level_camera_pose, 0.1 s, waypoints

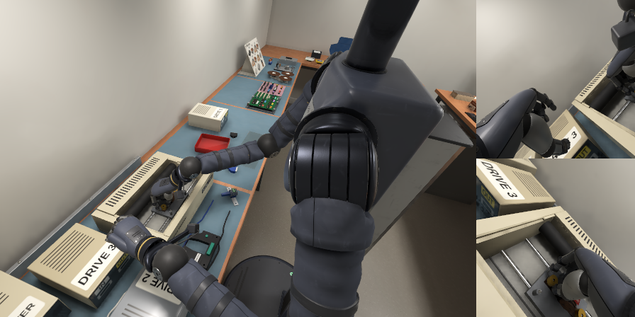R -215 704 538, 0 100 0, -100 0 1, 0, tips 4 37 125, 26 59 127, 7 45 69, -10 41 62, -21 40 56. L -254 583 339, -51 82 25, 64 56 -52, 40, tips 15 -9 124, 15 -84 126, 6 -44 74, -10 -40 66, -22 -39 60. Base. Camera 764, 6 63 77, 100 -10 0
R446676385500600500400500501000t500500500i500500500m500500500r500500500l500500500 L436646335449582525564556448040t500500500i500500500m500500500r500500500l500500500 B500500500

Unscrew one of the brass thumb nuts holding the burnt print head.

R446676385500600500400500501001t497498499i503500499m500500499 L436646335449582525564556447040t500501500i500499500 B500500499
